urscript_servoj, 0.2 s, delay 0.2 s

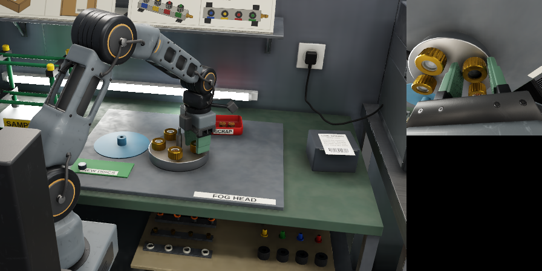R joints 31 29 97 0 54 -162, 470 -244 67, 0 -1 -100, -75 -66 0, 43. Torso joints 454. Base. Camera -670 -404 698, 88 11 -47, 14 -99 3
servoj([0.5356, 0.5072, 1.6956, -0.0076, 0.9353, -2.8214])
rq_move(137)
set_torso([0.454])
set_base([0.000, 0.000, 0.0000])

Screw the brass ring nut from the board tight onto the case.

servoj([0.5366, 0.5074, 1.6957, -0.0056, 0.9345, -2.8708])
rq_move(183)
